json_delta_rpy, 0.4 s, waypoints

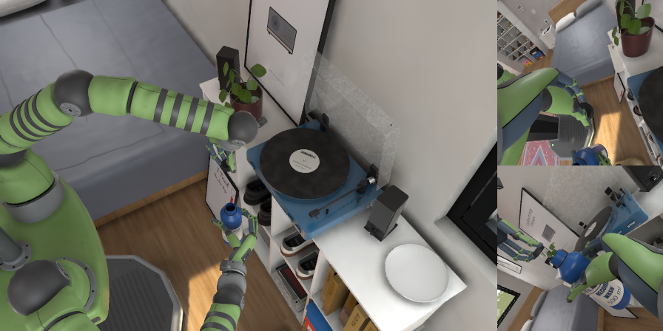R 537 -185 111, 2 100 -8, 100 -2 -1, 62, tips 15 4 148, 23 80 144, 5 81 144. L 597 -92 229, 2 -7 -100, 24 -97 7, 32, tips 15 -18 147, 24 -66 143, 5 -65 144. Camera 317 -763 1158, 28 54 -79, 87 -49 -3

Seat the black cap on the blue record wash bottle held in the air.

{"right": {"position": {"x": -9.6, "y": 47.4, "z": -10.2}, "rotation": {"roll": -0.2, "pitch": -0.3, "yaw": 9.7}, "grip": 0.40, "thumb": {"thumb_x": 0.9, "thumb_y": 23.6, "thumb_z": 0.8}, "index": {"index_x": -1.8, "index_y": -22.9, "index_z": -5.7}, "middle": {"middle_x": -0.1, "middle_y": -12.7, "middle_z": -3.1}}, "left": {"position": {"x": -49.8, "y": -44.6, "z": -7.1}, "rotation": {"roll": 0.1, "pitch": 0.0, "yaw": 19.0}, "grip": 0.14, "thumb": {"thumb_x": 4.9, "thumb_y": -38.0, "thumb_z": -2.9}, "index": {"index_x": -3.9, "index_y": 25.0, "index_z": -10.0}, "middle": {"middle_x": -0.1, "middle_y": 12.9, "middle_z": -5.6}}}
